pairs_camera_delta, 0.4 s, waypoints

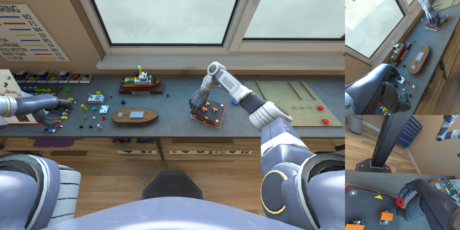R 145 -24 702, 0 53 85, -68 62 -39, 25, tips 14 27 124, 24 67 125, 7 67 125, -10 40 66, -21 39 59. L -420 12 467, 1 54 84, -48 74 -47, 21, tips 17 -22 107, 17 -72 108, 6 -43 74, -10 -40 66, -21 -39 60. Base. Head 0 57. Camera 633, 0 -54 -84

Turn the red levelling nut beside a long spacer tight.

R: position x=+2 y=+1 z=-1 rotation rx=-0.3 ry=+27.3 rz=+43.1 grip=-17 thumb thumb_x=+2 thumb_y=+11 thumb_z=-3 index index_x=-1 index_y=-6 index_z=-1 middle middle_x=+0 middle_y=-5 middle_z=-1 ring ring_x=+0 ring_y=+0 ring_z=-5 little little_x=+1 little_y=+0 little_z=-3 | L: position x=+1 y=+0 z=-1 rotation rx=+0.0 ry=-0.1 rz=+0.1 grip=+1 thumb thumb_x=+0 thumb_y=+0 thumb_z=+0 index index_x=+0 index_y=+0 index_z=+0 middle middle_x=+0 middle_y=+0 middle_z=+1 ring ring_x=+0 ring_y=+0 ring_z=+0 little little_x=+0 little_y=+1 little_z=-1 | base forward=+0 left=+0 turn_left=+0.0
